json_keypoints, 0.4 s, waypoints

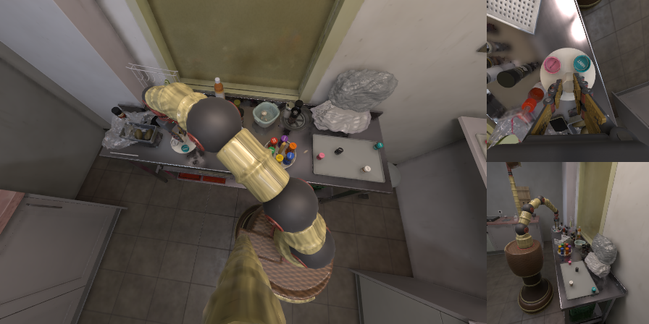R 358 650 173, 0 1 -100, -97 24 0, 23. Base. Camera 29 216 927, 35 9 -93, 27 -96 1
{"arm": {"points": [358.5, 648.8, 292.9, 379.3, 644.3, 172.8, 337.3, 654.8, 173.0]}, "base": [0.0, 0.0, 0.000]}

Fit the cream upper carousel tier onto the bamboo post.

{"arm": {"points": [382.7, 535.6, 328.8, 389.8, 528.5, 208.8, 374.5, 541.9, 208.8]}, "base": [-0.1, 0.1, 0.000]}
